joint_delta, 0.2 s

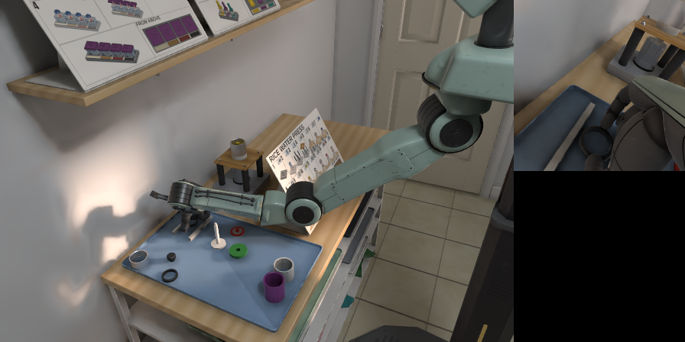R joints -29 48 52 -40 -96 106, 767 228 27, 25 6 -97, 23 -97 0, 24, tips 22 25 129, 23 85 131, 8 52 80, -13 49 71. Torso joints 555. Base. Camera -70 902 877, 53 -66 -53, -80 -59 -6

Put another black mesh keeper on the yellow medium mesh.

R500500500500500500485t499503499i501494498m500501498r500501498 B500500500
